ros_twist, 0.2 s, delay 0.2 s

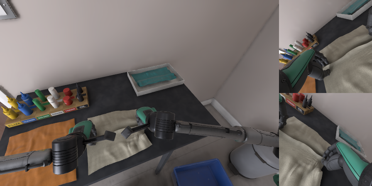R 390 -67 14, 3 6 -100, 99 16 4, 0, tips 18 42 123, 21 56 123, 5 46 115, -10 42 60, -22 40 55. L 361 131 17, 6 -5 -100, -98 -18 -5, 19, tips 15 -30 125, 21 -63 126, 3 -65 127, -10 -40 66, -21 -39 60. Base. Head -9 41. Camera 129 -13 512, 67 -11 -74, -15 -99 2

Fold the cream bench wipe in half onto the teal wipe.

right_twist: {linear: {x: 0.000, y: 0.000, z: 0.000}, angular: {x: 0.00, y: 0.00, z: 0.00}}
right_gripper: {position: 0.000}
right_thumb: {thumb_x: 0.000, thumb_y: 0.000, thumb_z: 0.000}
right_index: {index_x: 0.000, index_y: 0.000, index_z: 0.000}
right_middle: {middle_x: 0.000, middle_y: 0.000, middle_z: 0.000}
right_ring: {ring_x: 0.000, ring_y: 0.000, ring_z: 0.000}
right_little: {little_x: 0.000, little_y: 0.000, little_z: 0.000}
left_twist: {linear: {x: 0.000, y: 0.000, z: 0.000}, angular: {x: -0.01, y: -0.09, z: 0.00}}
left_gripper: {position: 0.015}
left_thumb: {thumb_x: 0.000, thumb_y: 0.000, thumb_z: 0.000}
left_index: {index_x: 0.000, index_y: 0.000, index_z: 0.000}
left_middle: {middle_x: 0.000, middle_y: 0.000, middle_z: 0.000}
left_ring: {ring_x: 0.000, ring_y: 0.000, ring_z: 0.000}
left_little: {little_x: 0.000, little_y: 0.000, little_z: 0.000}
cmd_vel: {linear: {x: 0.000, y: 0.000}, angular: {z: 0.00}}
head: {pan: 0.00, tilt: 0.00}
